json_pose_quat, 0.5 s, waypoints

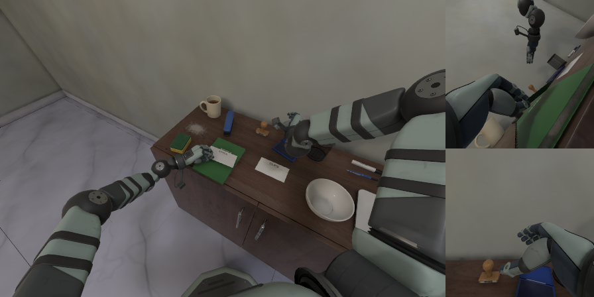R 586 -380 949, 81 11 -58, 32 -91 28, 66, tips 13 0 105, 18 78 105, 3 79 105, -11 79 102. L 576 -82 825, 19 -77 -61, -15 59 -79, 0, tips 12 -32 104, 17 -42 105, 3 -43 104, -10 -43 101. Camera 131 -20 1394, 63 -16 -76, -24 -97 0
{"right": {"position": [0.586, -0.380, 0.949], "rotation": [0.047, 0.863, 0.212, 0.457], "gripper": 0.066, "thumb": [0.013, 0.000, 0.105], "index": [0.018, 0.078, 0.105], "middle": [0.003, 0.079, 0.105], "ring": [-0.011, 0.079, 0.102]}, "left": {"position": [0.576, -0.082, 0.825], "rotation": [0.050, -0.111, 0.890, -0.439], "gripper": 0.000, "thumb": [0.012, -0.032, 0.104], "index": [0.017, -0.042, 0.105], "middle": [0.003, -0.043, 0.104], "ring": [-0.010, -0.043, 0.101]}}

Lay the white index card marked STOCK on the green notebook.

{"right": {"gripper": 0.065, "thumb": [0.012, 0.000, 0.105], "ring": [-0.010, 0.079, 0.102]}, "left": {"position": [0.576, -0.081, 0.821], "rotation": [0.048, -0.111, 0.892, -0.436], "gripper": 0.001, "thumb": [0.013, -0.031, 0.103], "index": [0.017, -0.044, 0.104], "middle": [0.003, -0.045, 0.104], "ring": [-0.010, -0.045, 0.101]}}
